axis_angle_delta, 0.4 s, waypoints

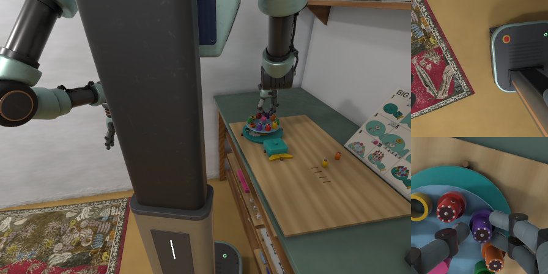R 534 -292 95, 0 -1 -100, 57 -82 0, 19, tips 0 -19 146, 12 18 147, -12 17 146. L 160 282 110, 0 0 -100, -17 -99 0, 126, tips 0 75 145, 12 -74 147, -12 -74 147. Base. Camera -497 -170 608, 83 16 -54, 16 -99 -4

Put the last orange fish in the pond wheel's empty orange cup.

right position: 0.0 0.1 0.8; gripper: 2.0; index: 0.0 0.0 0.0; middle: 0.0 0.1 0.0
left position: 0.0 0.0 0.0
base: 0.0 0.0 0.0
